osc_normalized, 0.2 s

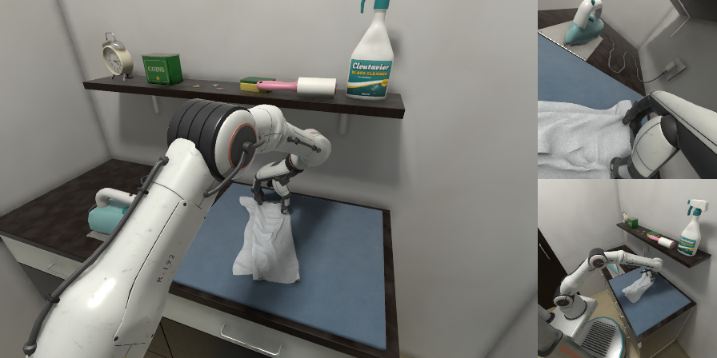R 555 -494 23, 7 -8 -100, 89 45 2, 74, tips 22 16 177, 33 112 178, 9 112 178, -14 57 94, -30 56 85. Camera -129 -153 578, 77 -37 -51, -43 -90 0

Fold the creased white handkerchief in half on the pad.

[0.016, 0.009, -0.002, 0.004, -0.007, 0.019, -0.24, -0.001, -0.022, -0.001, 0.000, 0.017, 0.000, 0.000, 0.017, 0.000, 0.000, 0.000, 0.000, 0.000, 0.000, 0.000]
